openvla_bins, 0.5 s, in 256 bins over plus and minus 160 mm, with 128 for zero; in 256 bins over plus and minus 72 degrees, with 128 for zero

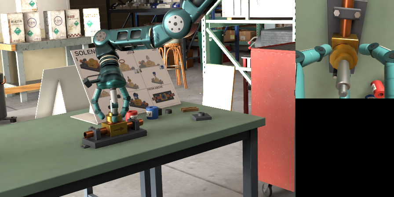R -111 54 1582, 5 98 20, -21 -19 96, 57, tips 0 -36 152, 32 18 152, -32 18 152. Base. Camera 444, -5 -98 -20

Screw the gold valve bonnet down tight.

128 128 128 127 118 127 86 128 128 128 124 125 128 129 127 128 128 128 128
